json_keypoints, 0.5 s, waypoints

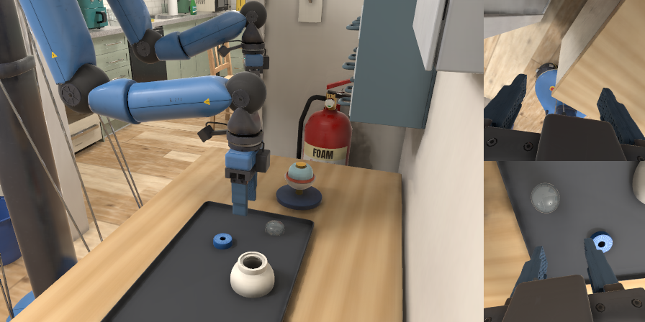R 464 -326 73, 0 1 -100, -36 -93 0, 50. L 516 129 169, 0 0 -100, 0 -100 0, 94. Base. Camera 421 -995 473, 5 91 -42, 100 -6 0
{"right": {"points": [464.4, -326.9, 192.6, 476.5, -293.5, 72.7, 451.4, -358.9, 72.4]}, "left": {"points": [516.2, 129.0, 289.2, 516.2, 72.0, 169.2, 516.1, 186.0, 169.1]}, "base": [0.0, 0.0, 0.000]}

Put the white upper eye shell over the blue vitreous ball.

{"right": {"points": [418.0, -370.2, 159.5, 429.9, -337.4, 39.5, 404.7, -402.8, 39.6]}, "left": {"points": [516.0, 128.8, 289.2, 516.0, 71.8, 169.2, 516.0, 185.8, 169.2]}}
